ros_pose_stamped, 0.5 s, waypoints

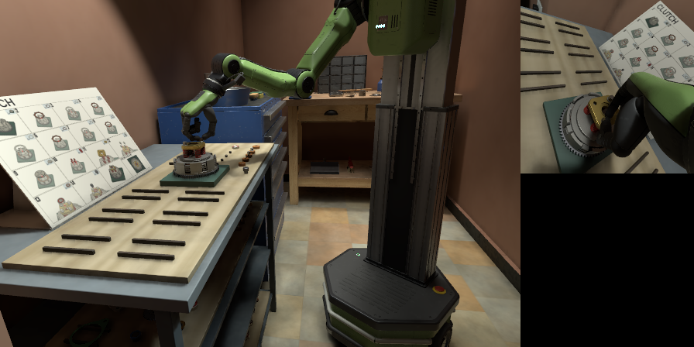R 691 -225 933, 0 0 -100, 98 -19 0, 1, tips 19 34 107, 19 55 108, 7 45 70, -10 41 62. Base. Camera 1144 554 1121, -62 -72 -31, -75 66 -5
pose: {position: {x: 0.6908, y: -0.2249, z: 0.9334}, orientation: {x: -0.770, y: -0.638, z: -0.001, w: 0.002}}
gripper: {position: 0.0009}
thumb: {thumb_x: 0.0188, thumb_y: 0.0338, thumb_z: 0.1070}
index: {index_x: 0.0187, index_y: 0.0545, index_z: 0.1081}
middle: {middle_x: 0.0068, middle_y: 0.0447, middle_z: 0.0703}
ring: {ring_x: -0.0101, ring_y: 0.0415, ring_z: 0.0616}
base: {forward: 0.0000, left: 0.0000, turn_left: 0.000}

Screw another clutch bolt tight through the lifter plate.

pose: {position: {x: 0.6911, y: -0.2246, z: 0.9332}, orientation: {x: -0.769, y: -0.639, z: -0.001, w: 0.003}}
gripper: {position: 0.0033}
thumb: {thumb_x: 0.0107, thumb_y: 0.0331, thumb_z: 0.1061}
index: {index_x: 0.0268, index_y: 0.0571, index_z: 0.1082}
middle: {middle_x: 0.0067, middle_y: 0.0447, middle_z: 0.0704}
ring: {ring_x: -0.0101, ring_y: 0.0415, ring_z: 0.0608}
base: {forward: 0.0000, left: 0.0000, turn_left: 0.001}
